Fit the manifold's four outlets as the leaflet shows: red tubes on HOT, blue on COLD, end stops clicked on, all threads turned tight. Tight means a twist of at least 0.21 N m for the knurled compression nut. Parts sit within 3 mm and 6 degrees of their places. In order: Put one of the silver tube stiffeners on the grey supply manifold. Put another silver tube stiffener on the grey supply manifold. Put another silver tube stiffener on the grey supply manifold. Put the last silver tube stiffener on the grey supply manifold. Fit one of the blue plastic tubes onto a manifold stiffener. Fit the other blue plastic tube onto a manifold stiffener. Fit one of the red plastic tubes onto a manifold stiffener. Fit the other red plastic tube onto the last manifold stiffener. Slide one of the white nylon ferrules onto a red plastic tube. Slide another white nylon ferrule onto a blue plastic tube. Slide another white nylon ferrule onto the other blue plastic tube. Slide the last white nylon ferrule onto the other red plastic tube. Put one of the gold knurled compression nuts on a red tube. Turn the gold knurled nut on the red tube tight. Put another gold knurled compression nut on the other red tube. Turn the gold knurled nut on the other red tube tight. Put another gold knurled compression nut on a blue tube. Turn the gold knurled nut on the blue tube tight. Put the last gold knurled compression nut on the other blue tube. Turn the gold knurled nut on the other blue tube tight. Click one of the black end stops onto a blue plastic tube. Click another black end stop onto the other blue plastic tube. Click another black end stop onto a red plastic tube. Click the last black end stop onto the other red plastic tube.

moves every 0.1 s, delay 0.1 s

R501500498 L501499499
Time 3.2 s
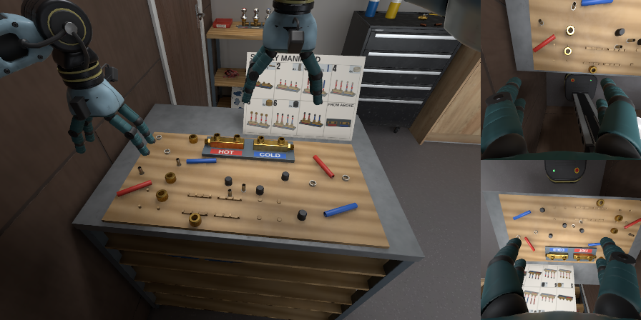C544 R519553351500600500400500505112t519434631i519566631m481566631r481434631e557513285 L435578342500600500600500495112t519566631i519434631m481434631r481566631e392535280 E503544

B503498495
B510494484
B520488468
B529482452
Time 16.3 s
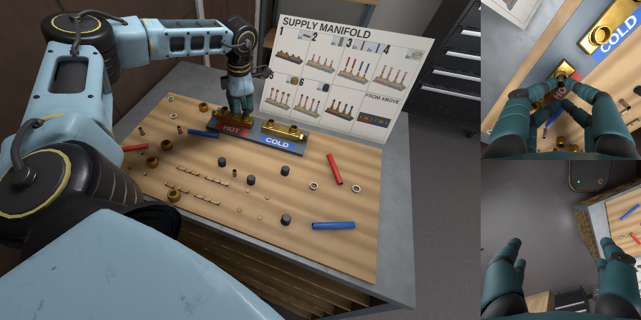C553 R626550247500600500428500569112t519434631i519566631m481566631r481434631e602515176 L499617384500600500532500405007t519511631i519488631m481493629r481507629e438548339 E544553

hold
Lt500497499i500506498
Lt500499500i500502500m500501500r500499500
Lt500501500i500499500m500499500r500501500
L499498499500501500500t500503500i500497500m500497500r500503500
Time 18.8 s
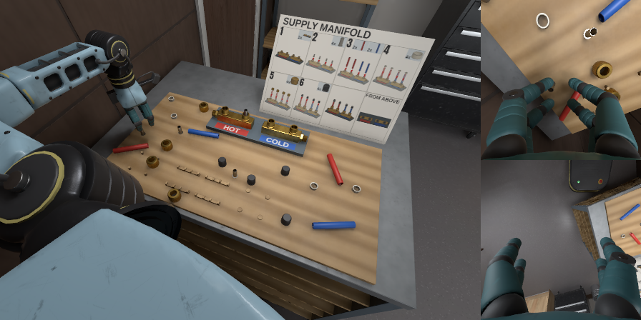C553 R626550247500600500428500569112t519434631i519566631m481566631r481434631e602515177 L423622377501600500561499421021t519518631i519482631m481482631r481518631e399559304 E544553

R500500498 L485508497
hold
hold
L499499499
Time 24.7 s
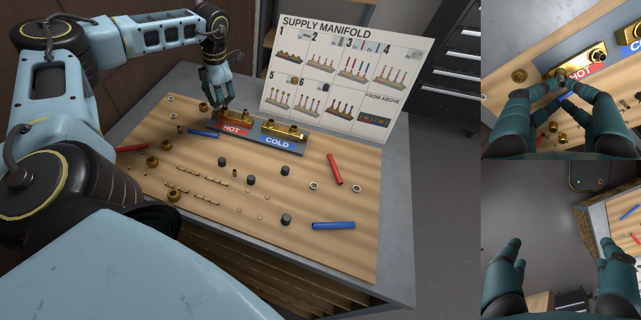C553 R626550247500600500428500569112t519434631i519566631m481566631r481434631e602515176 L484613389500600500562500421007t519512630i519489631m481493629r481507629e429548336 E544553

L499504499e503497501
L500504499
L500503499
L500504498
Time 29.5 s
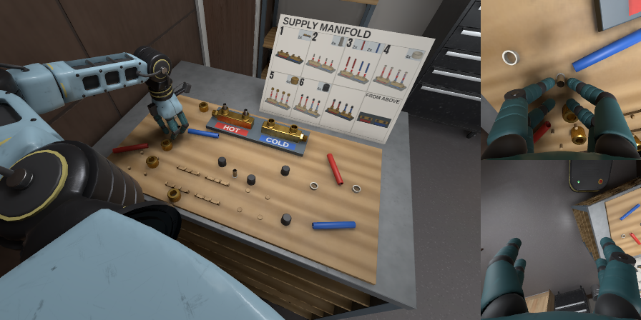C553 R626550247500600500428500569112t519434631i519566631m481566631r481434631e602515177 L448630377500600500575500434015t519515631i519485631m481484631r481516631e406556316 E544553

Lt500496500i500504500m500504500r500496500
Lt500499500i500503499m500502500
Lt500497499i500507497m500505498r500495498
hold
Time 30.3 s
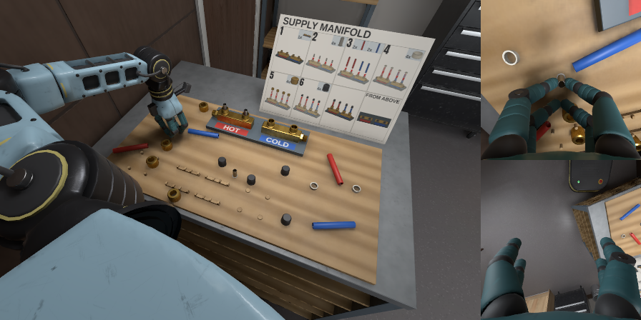C553 R626550247500600500428500569112t519434631i519566631m481566631r481434631e602515177 L448630377500600500575500434007t519512631i519489631m481493629r481507629e406556316 E544553

L506474499
L515462499
L528457498
L543456497
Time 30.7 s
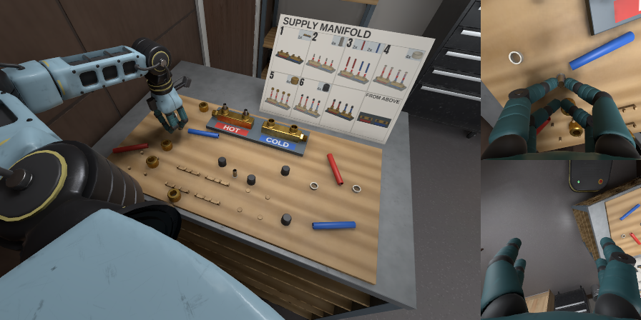C553 R626550247500600500428500569112t519434631i519566631m481566631r481434631e602515177 L451622377500600500575500434007t519512631i519489631m481493629r481507629e406555316 E544553

L555461496
L564468496
L568476495
L571483495
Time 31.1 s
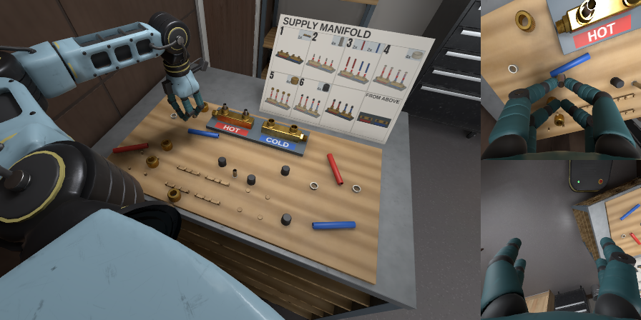C553 R626550247500600500428500569112t519434631i519566631m481566631r481434631e602515177 L465611377500600500575500434007t519512631i519489631m481493629r481507629e411553322 E544553

L572489495e546483533
L573494495e551481532
L573498495e553484529
L572502495e558485526
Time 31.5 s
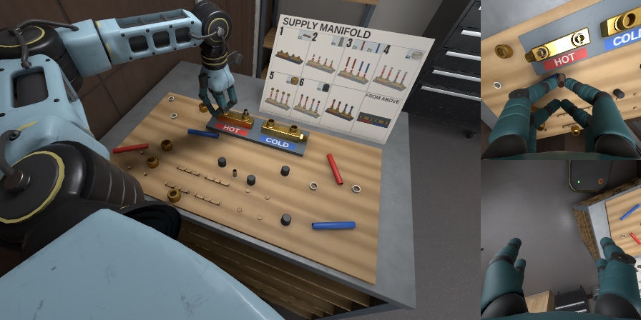C553 R626550247500600500428500569112t519434631i519566631m481566631r481434631e602515176 L491607376499600500575500433007t519512630i519489631m481493629r481507629e429547335 E544553

L568505495e556490521
L561507496500500499500
L550508496
L536509497
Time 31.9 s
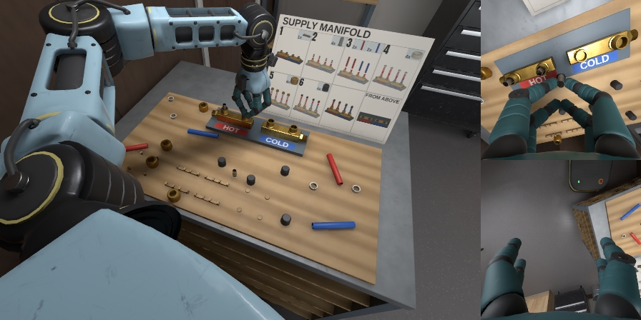C553 R626550247500600500428500569112t519434631i519566631m481566631r481434631e602515176 L512609375499600499575500434007t519512630i519489631m481493629r481507629e445544341 E544553

L523509498
hold
hold
hold
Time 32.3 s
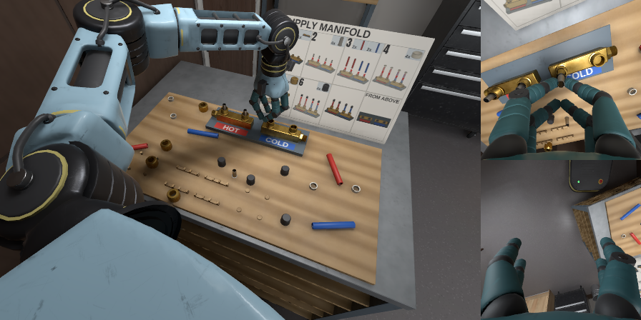C553 R626550247500600500428500569112t519434631i519566631m481566631r481434631e602515176 L519611374499600499575500434007t519512630i519489631m481493629r481507629e450544342 E544553

hold
hold
L499502500
L499504500
L499505500
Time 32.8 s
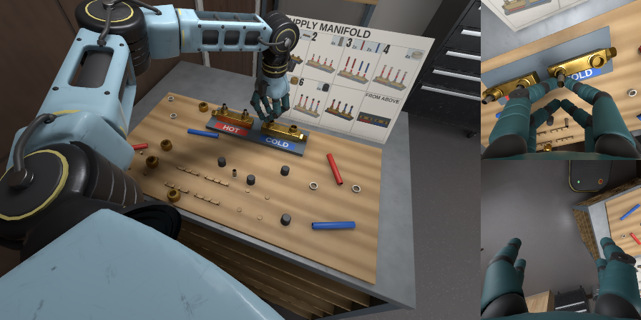C553 R626550247500600500428500569112t519434631i519566631m481566631r481434631e602515176 L520612374500600500575500434007t519512630i519489631m481493629r481507629e451544342 E544553

L499506499
L499505499
L499505499
L499504499
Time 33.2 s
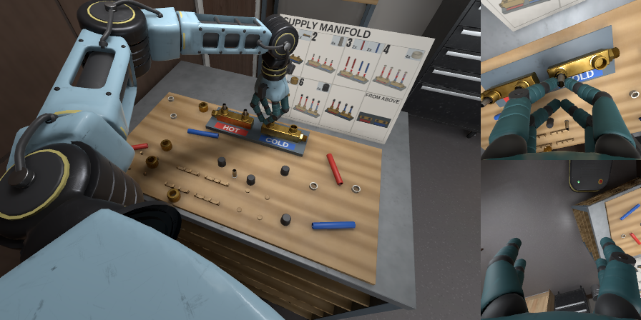C553 R626550247500600500428500569112t519434631i519566631m481566631r481434631e602515176 L520614374500600500575500434007t519512630i519489631m481493629r481507629e451545342 E544553

L499503499
L499503499
L499504499
L499505499
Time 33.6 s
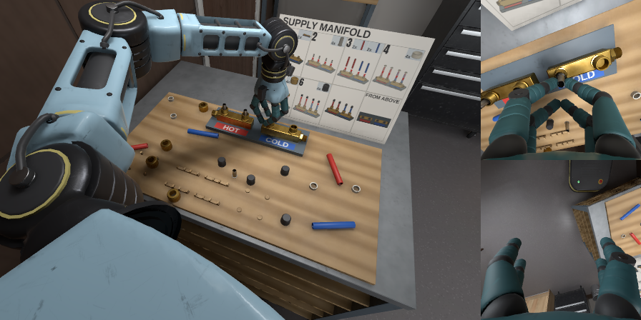C553 R626550247500600500428500569112t519434631i519566631m481566631r481434631e602515176 L519615374500600500575500434007t519512630i519489631m481493629r481507629e451545342 E544553

L499505499
L500505499
L500504499
hold
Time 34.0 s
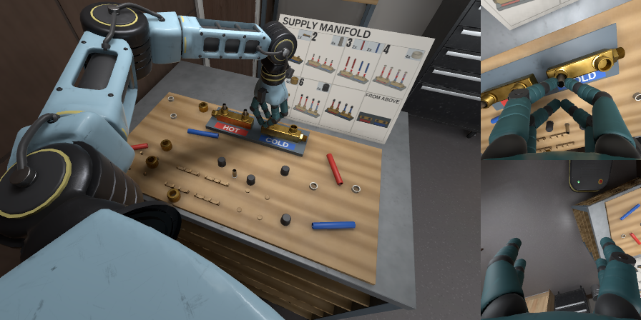C553 R626550247500600500428500569112t519434631i519566631m481566631r481434631e602515176 L520617374500600500575500434007t519512630i519489631m481493629r481507629e451546342 E544553

L499501499
hold
hold
hold
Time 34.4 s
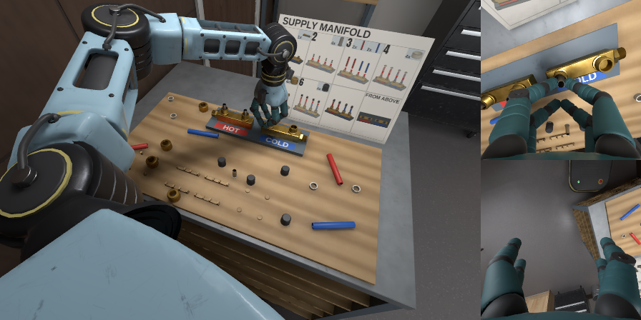C553 R626550247500600500428500569112t519434631i519566631m481566631r481434631e602515176 L520617374500600500575500434007t519512630i519489631m481493629r481507629e451546343 E544553

Lt500497499i500506498r500499500
Lt500499500i500502500m500501500
Lt500501500i500499500m500499500r500501500
L499498499500501500500t500503500i500497500m500497500r500503500
L498492498t500505500i500495500m500495500r500505500
L496485494t500505500i500494500m500493501r500508501
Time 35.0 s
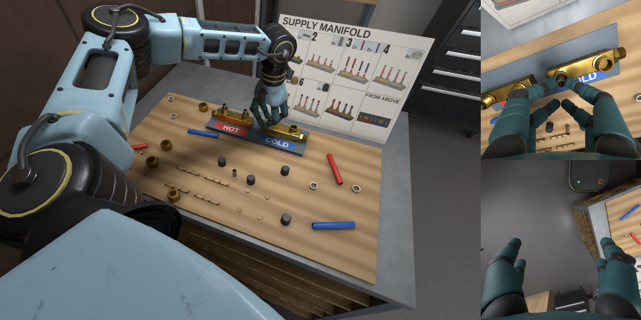C553 R626550247500600500428500569112t519434631i519566631m481566631r481434631e602515176 L519617374500600500574500433013t519515631i519486631m481490629r481509629e451546343 E544553

L489482486498502502500m500493501r500508501
L482483476497505503500m500494501r500506501
L473490464494509506500m500496501r500504501
L467497455492512508500
